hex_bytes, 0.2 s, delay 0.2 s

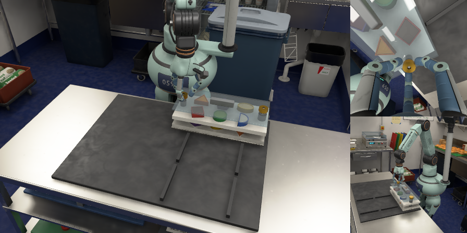R 31 593 898, -1 100 1, -98 0 -18, 31, tips 0 -24 146, 21 12 147, -20 11 146. Base. Camera 711, 0 61 79, 100 0 0

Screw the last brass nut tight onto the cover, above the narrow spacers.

8008008007FD7F7296C74800800800800800800800800800800800800
